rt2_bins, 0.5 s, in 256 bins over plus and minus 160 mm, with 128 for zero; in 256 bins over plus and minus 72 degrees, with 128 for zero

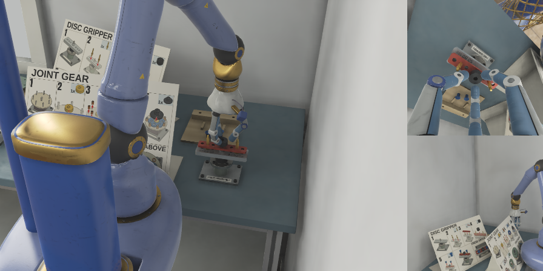R 341 -172 130, 0 1 -100, -11 99 1, 28, tips 0 -22 147, 19 11 147, -19 11 147. Base. Camera -718 -334 860, 81 16 -56, 21 -98 2

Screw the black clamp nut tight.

0 128 128 124 128 128 185 204 128 128 128 128 128 128 128 128 128 128 128 128
